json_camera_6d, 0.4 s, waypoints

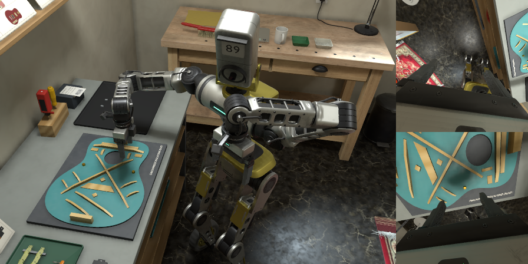R -289 63 1503, -3 77 64, 17 -62 76, 80. L 92 104 1067, -3 77 64, -67 -49 56, 110. Base. Camera 1181, 3 -77 -64
{"right": {"position": [-0.289, 0.063, 1.503], "rotation": [-0.984, -0.130, 0.119, 0.174, -0.622, 0.763], "gripper": 0.080}, "left": {"position": [0.092, 0.104, 1.067], "rotation": [-0.744, 0.409, -0.528, -0.667, -0.487, 0.563], "gripper": 0.110}, "base": [0.000, 0.000, 0.000]}

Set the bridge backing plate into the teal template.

{"done": true}
